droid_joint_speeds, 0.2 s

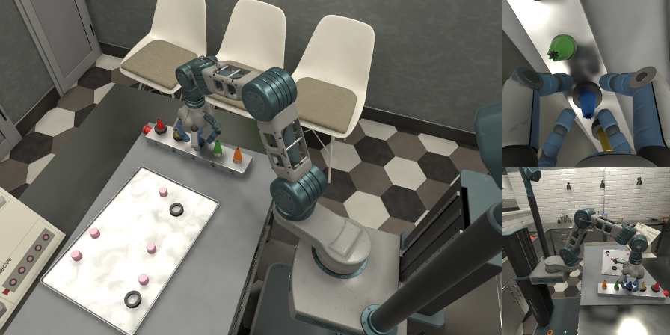R joints 20 7 22 96 0 62 -42, 571 -244 84, 0 0 -100, 97 25 0, 54, tips 0 -36 157, 36 0 157, 0 37 157, -36 0 157. Torso joints 582. Base. Camera 228 496 993, 13 -59 -79, -96 -28 5

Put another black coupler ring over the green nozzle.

[0.00, -0.02, -0.18, -0.23, 0.00, 0.41, 0.02, 0.65, 0.000, 0.000, 0.000, 0.000, 0.000, 0.000, 0.000, -0.007, 0.004, 0.006, 0.000, 0.004, 0.000, 0.000, 0.000, 0.00]
